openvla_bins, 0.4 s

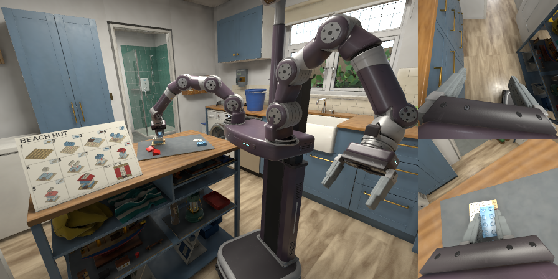R -356 -47 1402, -10 54 83, 97 -11 20, 30. L 339 128 475, -57 82 -5, -41 -23 88, 94. Base. Camera 464, -4 -95 -31

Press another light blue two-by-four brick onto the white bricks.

125 130 130 129 131 129 51 128 128 128 128 128 128 255 128 128 128
